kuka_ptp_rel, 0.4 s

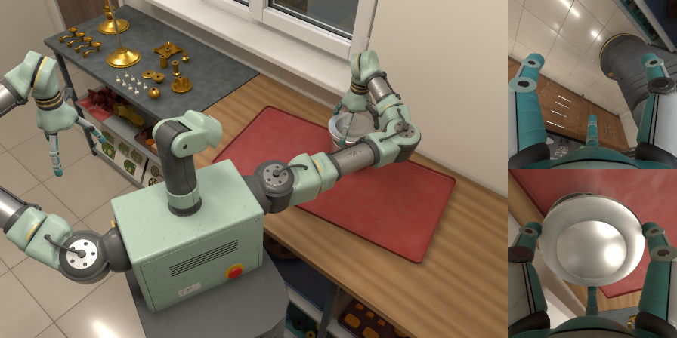R joints 101 95 -90 85 -136 126 62, 304 -659 950, 0 1 -100, 43 90 1, 142, tips 0 -84 145, 71 41 146, -72 41 146. L joints 117 41 -85 109 -110 131 -65, 412 185 1117, 0 0 -100, 0 -100 0, 142, tips 0 82 147, 71 -41 147, -71 -41 147. Torso joints 315. Base. Camera -542 122 1919, 61 -30 -73, -44 -90 0

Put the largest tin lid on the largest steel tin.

R: PTP_REL {A1 -0.61, A2 -0.72, A3 -0.91, A4 -2.30, A5 1.46, A6 -2.47, A7 -0.09}
R: GRIP(135.3)
R: SET_index({index_x 1.3, index_y -0.1, index_z -0.3})
R: SET_middle({middle_x -1.4, middle_y -0.5, middle_z -0.4})
